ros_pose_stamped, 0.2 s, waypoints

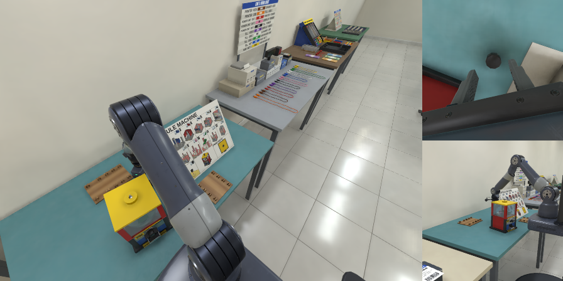R 553 -63 831, 0 0 -100, 54 -84 0, 55. Base. Camera -4 92 1560, 47 -54 -70, -75 -66 0
pose: {position: {x: 0.5527, y: -0.0626, z: 0.8315}, orientation: {x: 0.960, y: 0.279, z: -0.002, w: 0.000}}
gripper: {position: 0.0546}
base: {forward: 0.0000, left: 0.0000, turn_left: 0.000}

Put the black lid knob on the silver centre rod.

pose: {position: {x: 0.5532, y: -0.0632, z: 0.8273}, orientation: {x: 0.959, y: 0.284, z: -0.001, w: 0.001}}
base: {forward: 0.0001, left: 0.0000, turn_left: 0.000}
